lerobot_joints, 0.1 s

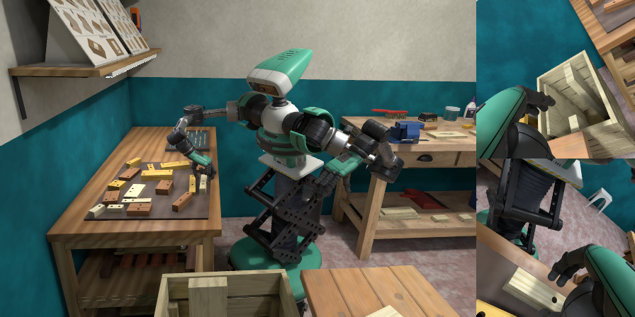R joints 96 36 -87 92 122 -91 -92, 436 -71 52, -1 0 -100, -85 53 1, 37, tips 15 21 124, 24 73 125, 6 73 125, -10 40 66, -21 39 60. L joints 138 128 -87 120 103 -93 -21, 294 494 200, 1 0 -100, -95 31 -2, 96, tips 15 12 123, 21 -106 124, 4 -106 125, -13 -107 122, -28 -104 102. Torso joints 171. Base. Camera 1024 1011 649, -54 -75 -38, -82 57 3
{"right_j1.pos": 95.7, "right_j2.pos": 35.9, "right_j3.pos": -86.7, "right_j4.pos": 91.7, "right_j5.pos": 121.9, "right_j6.pos": -91.0, "right_j7.pos": -92.0, "right_grip.pos": 39, "right_thumb_x.pos": 15.2, "right_thumb_y.pos": 20.7, "right_thumb_z.pos": 124.4, "right_index_x.pos": 23.6, "right_index_y.pos": 72.7, "right_index_z.pos": 125.2, "right_middle_x.pos": 6.0, "right_middle_y.pos": 73.0, "right_middle_z.pos": 125.4, "right_ring_x.pos": -9.7, "right_ring_y.pos": 40.3, "right_ring_z.pos": 66.2, "right_little_x.pos": -21.1, "right_little_y.pos": 39.2, "right_little_z.pos": 59.7, "left_j1.pos": 138.4, "left_j2.pos": 127.7, "left_j3.pos": -86.7, "left_j4.pos": 120.4, "left_j5.pos": 102.5, "left_j6.pos": -93.4, "left_j7.pos": -21.0, "left_grip.pos": 100, "left_thumb_x.pos": 15.1, "left_thumb_y.pos": 12.0, "left_thumb_z.pos": 123.1, "left_index_x.pos": 21.1, "left_index_y.pos": -105.7, "left_index_z.pos": 124.2, "left_middle_x.pos": 4.0, "left_middle_y.pos": -106.2, "left_middle_z.pos": 125.3, "left_ring_x.pos": -12.5, "left_ring_y.pos": -106.9, "left_ring_z.pos": 121.5, "left_little_x.pos": -28.1, "left_little_y.pos": -104.4, "left_little_z.pos": 102.2, "t1.pos": 171.1, "forward.pos": 0.0, "left.pos": 0.0, "turn_left.pos": 0.0}

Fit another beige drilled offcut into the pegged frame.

{"right_j1.pos": 94.1, "right_j2.pos": 35.9, "right_j3.pos": -87.1, "right_j4.pos": 91.7, "right_j5.pos": 120.6, "right_j6.pos": -89.9, "right_j7.pos": -92.9, "right_grip.pos": 28, "right_thumb_x.pos": 15.2, "right_thumb_y.pos": 26.6, "right_thumb_z.pos": 124.4, "right_index_x.pos": 23.6, "right_index_y.pos": 67.8, "right_index_z.pos": 125.2, "right_middle_x.pos": 6.0, "right_middle_y.pos": 67.8, "right_middle_z.pos": 125.4, "right_ring_x.pos": -9.7, "right_ring_y.pos": 40.3, "right_ring_z.pos": 66.2, "right_little_x.pos": -21.3, "right_little_y.pos": 39.3, "right_little_z.pos": 59.1, "left_j1.pos": 138.4, "left_j2.pos": 127.7, "left_j3.pos": -86.7, "left_j4.pos": 120.4, "left_j5.pos": 102.5, "left_j6.pos": -93.4, "left_j7.pos": -21.0, "left_grip.pos": 100, "left_thumb_x.pos": 15.1, "left_thumb_y.pos": 12.0, "left_thumb_z.pos": 123.1, "left_index_x.pos": 21.1, "left_index_y.pos": -105.7, "left_index_z.pos": 124.2, "left_middle_x.pos": 4.0, "left_middle_y.pos": -106.2, "left_middle_z.pos": 125.3, "left_ring_x.pos": -12.5, "left_ring_y.pos": -106.9, "left_ring_z.pos": 121.5, "left_little_x.pos": -28.1, "left_little_y.pos": -104.4, "left_little_z.pos": 102.2, "t1.pos": 171.1, "forward.pos": 0.0, "left.pos": -0.1, "turn_left.pos": 0.0}
